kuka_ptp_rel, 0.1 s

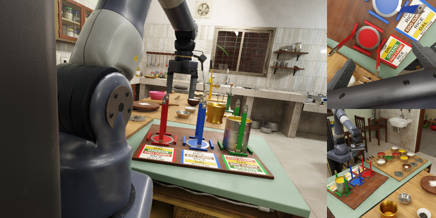R joints 20 30 78 0 72 27, 502 -159 224, 0 0 -100, -73 -68 0, 110. Torso joints 497. Base. Camera -231 -127 316, 98 3 -22, 5 -99 9

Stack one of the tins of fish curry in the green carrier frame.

PTP_REL {A1 -2.77, A2 -0.54, A3 2.03, A4 -0.19, A5 -1.37, A6 3.00}
